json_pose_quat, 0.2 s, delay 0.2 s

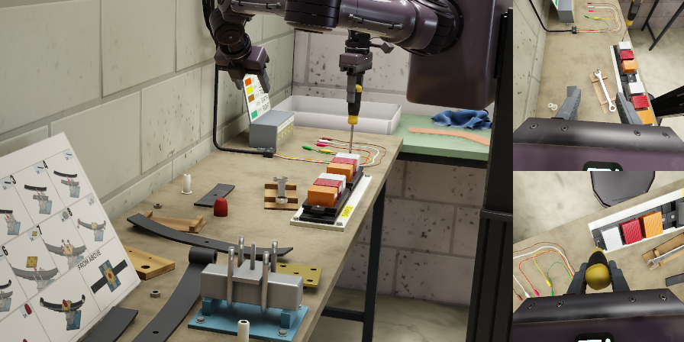R 361 -249 230, 0 -1 -100, 7 100 -1, 33. L 480 147 298, 0 -71 -71, -100 0 -1, 58. Base. Camera -346 1937 609, 40 -88 -25, -91 -42 5
{"right": {"position": [0.361, -0.249, 0.230], "rotation": [0.002, 0.037, 0.999, -0.004], "gripper": 0.033}, "left": {"position": [0.480, 0.147, 0.298], "rotation": [0.268, 0.652, -0.654, 0.272], "gripper": 0.058}, "base": [0.000, 0.000, 0.000]}

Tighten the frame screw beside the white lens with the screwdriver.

{"right": {"position": [0.361, -0.250, 0.227], "rotation": [0.001, 0.083, 0.997, 0.000], "gripper": 0.027}}
